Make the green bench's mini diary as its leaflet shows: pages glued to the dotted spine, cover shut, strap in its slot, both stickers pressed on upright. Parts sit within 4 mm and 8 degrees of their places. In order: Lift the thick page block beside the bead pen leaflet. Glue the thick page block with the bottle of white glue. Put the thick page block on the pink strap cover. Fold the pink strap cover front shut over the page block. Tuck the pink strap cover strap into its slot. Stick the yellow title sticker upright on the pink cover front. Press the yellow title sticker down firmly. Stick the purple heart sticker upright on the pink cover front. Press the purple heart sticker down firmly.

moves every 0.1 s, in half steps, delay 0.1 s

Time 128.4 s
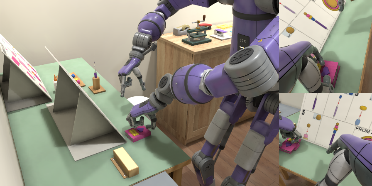C528 R493632499520593468416500446062t515494624i515599626m506543574r490540566e537561589 L504648453500600500598500478017t518475606i518430608m507456565r490458558e567565394

L514510496i499501500m500500506r500501505
L505514498m500500504e500502500
L502514501
L503512499r500500501
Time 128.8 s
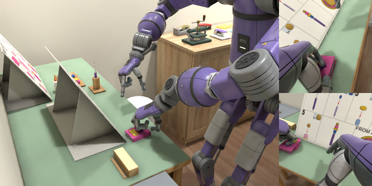C528 R494632499520593468416500446062t515494624i515599626m506543574r490540566e537561589 L507650453500600500598500478016t517475606i517432607m507456573r490460565e570566392

hold
L504510499
L504508499i499499502
L504500499i499498502
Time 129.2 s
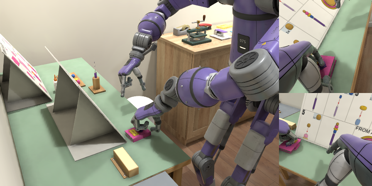C528 R494632499520593468416500446062t515494624i515599626m506543574r490540566e537561589 L507650453499600500598501478016t517475606i517432606m507456573r490460566e570566392

L503490499i499498503
L500484500
L500482500
L500490500i500501499m500500501
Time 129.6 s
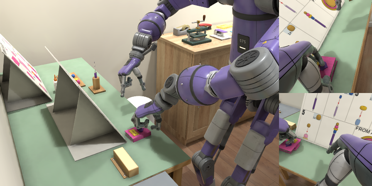C528 R494632499520593468416500446062t515494624i515599626m506543574r490540566e537561589 L507648453500600500598500478017t517475606i517430609m507456573r490460566e569565391

L500496500
hold
hold
L500480500
L500458500
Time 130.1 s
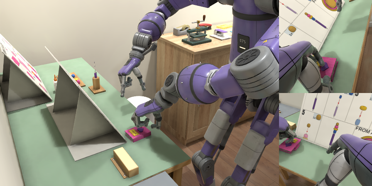C528 R494632499520593468416500446062t515494624i515599626m506543574r490540566e537561589 L508647452500600500598500478016t517475606i517431608m506456574r490460566e569564391

L500438500e493456483
L500428500e491448482
L500438500e495458485
L500456500e497470490
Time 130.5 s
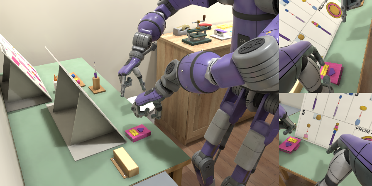C528 R494632499520593468416500446062t515494624i515599626m506543574r490540566e537561589 L507632452500600500598500478016t517475606i517431608m506456574r490460566e568554387

L500476500
hold
hold
hold
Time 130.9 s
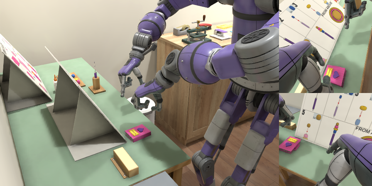C528 R494632499520593468416500446062t515494624i515599626m506543574r490540566e537561589 L508628452500600500598500478016t517475606i517431608m506456574r490460566e568552386

hold
hold
hold
hold
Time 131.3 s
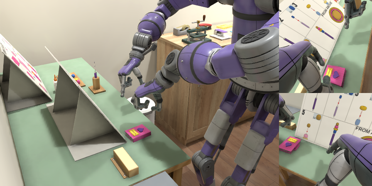C528 R494632499520593468416500446062t515494624i515599626m506543574r490540566e537561589 L508628452500600500598500478016t517475606i517431608m506456574r490460566e568552386

hold
hold
hold
hold
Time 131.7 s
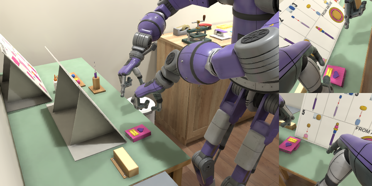C528 R494632499520593468416500446062t515494624i515599626m506543574r490540566e537561589 L508628452500600500598500478016t517475606i517431608m506456574r490460566e568552386

done
